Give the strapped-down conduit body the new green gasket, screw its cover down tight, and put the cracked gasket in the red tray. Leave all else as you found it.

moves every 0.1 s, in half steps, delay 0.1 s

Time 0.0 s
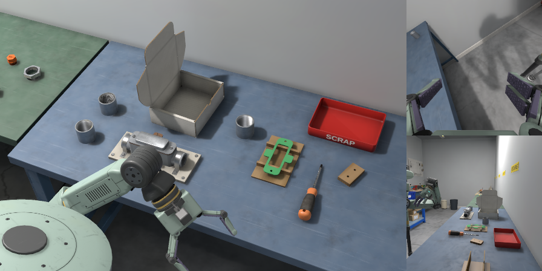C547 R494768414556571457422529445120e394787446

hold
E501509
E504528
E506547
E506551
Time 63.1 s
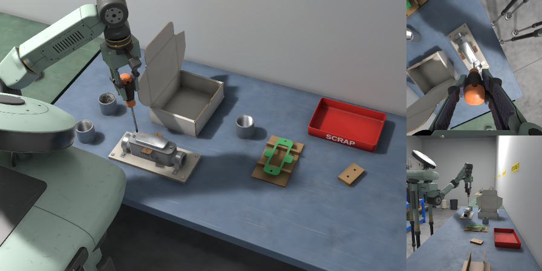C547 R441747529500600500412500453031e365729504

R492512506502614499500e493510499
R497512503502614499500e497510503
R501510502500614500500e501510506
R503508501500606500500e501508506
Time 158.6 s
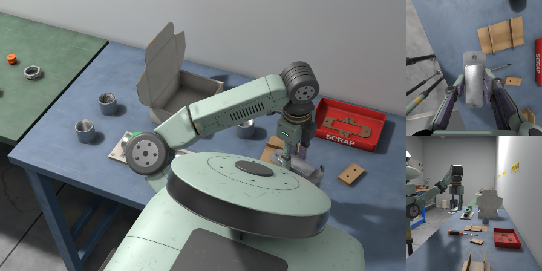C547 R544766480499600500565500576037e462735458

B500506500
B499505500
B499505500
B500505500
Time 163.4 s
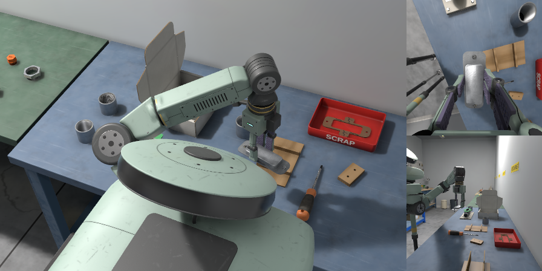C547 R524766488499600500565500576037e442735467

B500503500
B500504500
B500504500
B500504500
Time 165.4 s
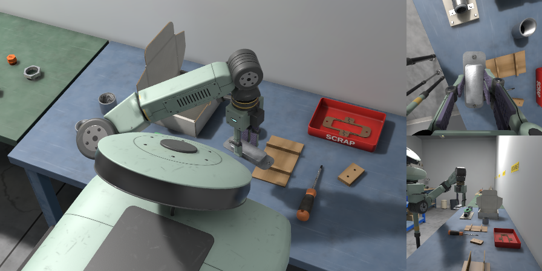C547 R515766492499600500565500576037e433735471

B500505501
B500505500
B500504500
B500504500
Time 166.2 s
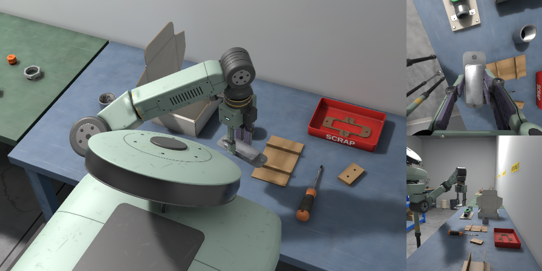C547 R511766494500600500565500576037e429735472

B500503500
hold
B500502500
hold
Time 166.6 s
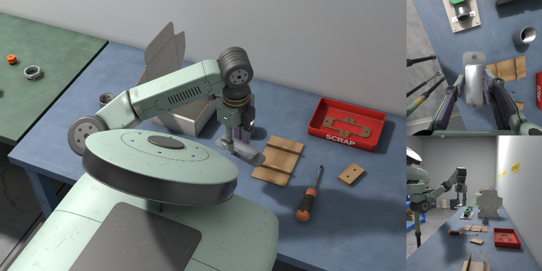C547 R510766494500600500565500576037e428735473

B500502500
hold
hold
hold
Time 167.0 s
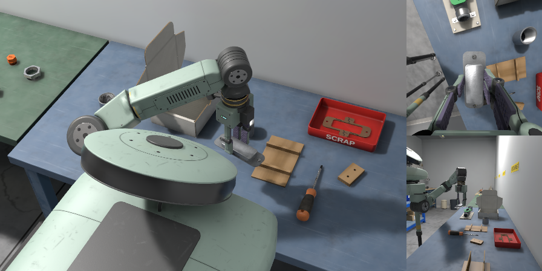C547 R510766495499600500565500576037e427735473

B499501500
B499503500
B500506500
B500508500
B500509500
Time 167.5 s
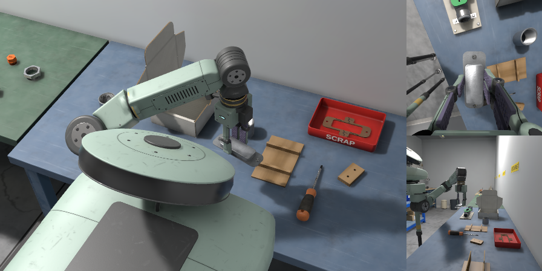C547 R508766495499600501565500576037e426735473

B500509500
B500509500
B499508500
B499507500
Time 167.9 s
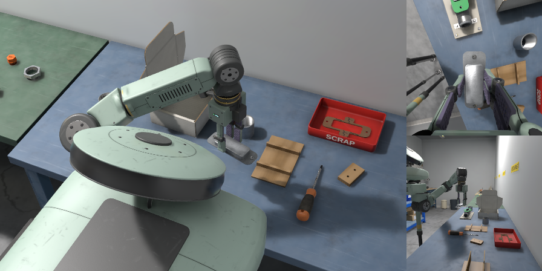C547 R505766497499600500565500576037e422735475

B500505500
B500503500
hold
hold
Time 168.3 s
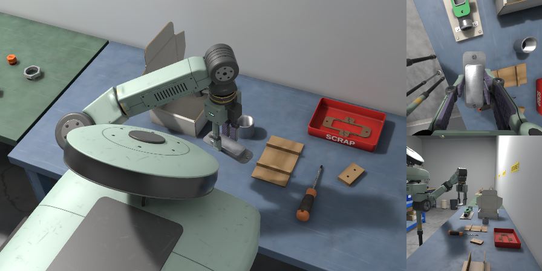C547 R503766498500600500565500576037e420735476

hold
B500501500
B500502500
B500502500
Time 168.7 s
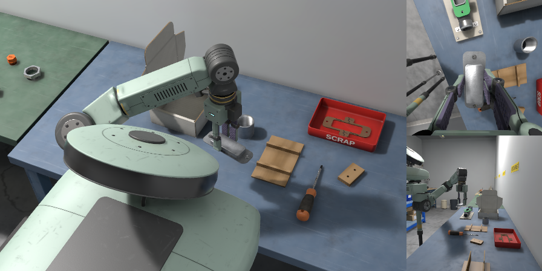C547 R502766498499600500565500576037e420735476

B500502500
B500503500
B500503500
B500503500
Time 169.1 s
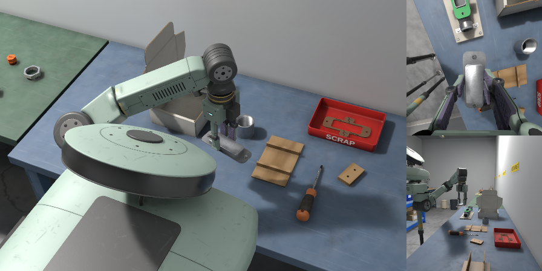C547 R501766498499600500565500576037e419735476

B500503500
B500504500
B500504500
B500504500
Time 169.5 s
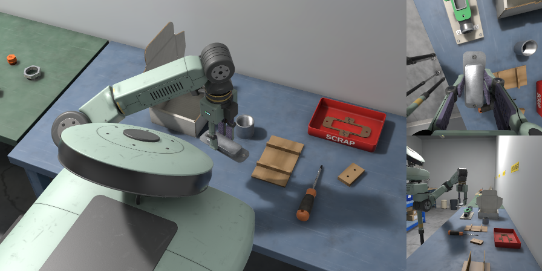C547 R500766499499600500565500576037e418735477

B500504500
B500505501
B499505501
B499505500
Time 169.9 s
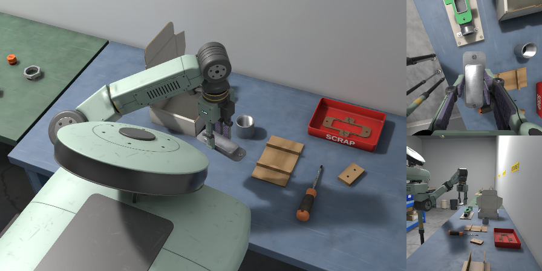C547 R498766500499600500565500576037e416735478

B500505500
B500505500
B500505500
B500505500
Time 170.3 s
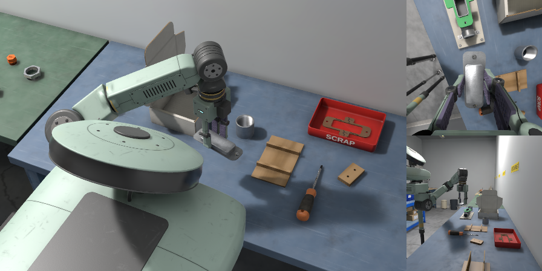C547 R496766501499600500565500576037e413735479

B500505500
B500506500
B500506500
B500505500
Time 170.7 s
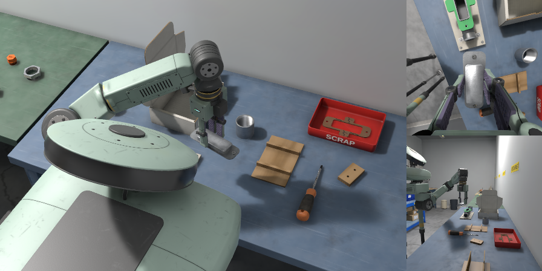C547 R494766502499600500565500576037e412735480

B499505500
B499505500
B500505500
B500505500
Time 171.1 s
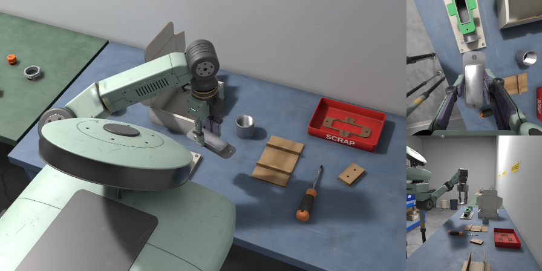C547 R492766502499600500565500576037e409735480

B500505500
B500505500
B500504500
B500504500
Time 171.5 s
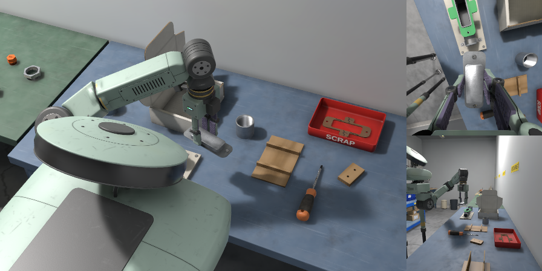C547 R490766503499600500565500576037e407735481

B500504500
B500504500
B500504500
B500503500
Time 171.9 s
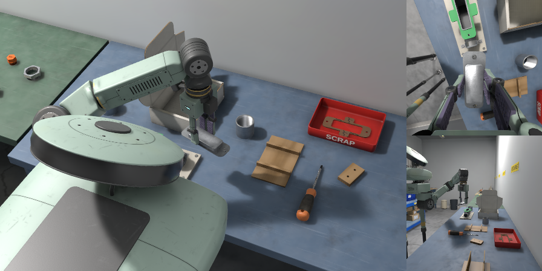C547 R488766504499600500565500576037e406735482

B499502500
B499502500
B500503500
hold
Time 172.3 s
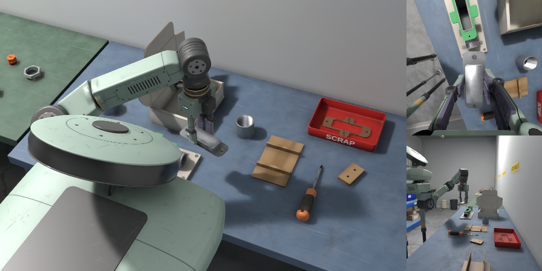C547 R487766504499600501565500576037e405735482

B500501500
B500501500
hold
hold
